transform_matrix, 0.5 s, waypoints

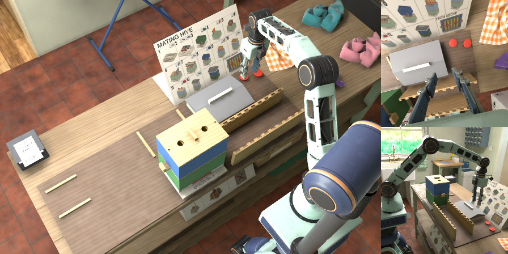R 586 -168 1060, -1 1 -100, 0 -100 -1, 46. Base. Camera -150 660 2403, 41 -30 -86, -57 -82 2
matrix: 1.000 0.002 -0.012 0.586 0.002 -1.000 0.008 -0.168 -0.012 -0.008 -1.000 1.060; gripper: 0.046
base: 0.000 0.000 0.000

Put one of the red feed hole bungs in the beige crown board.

matrix: 1.000 0.011 0.001 0.677 0.011 -1.000 -0.004 -0.225 0.001 0.004 -1.000 0.928
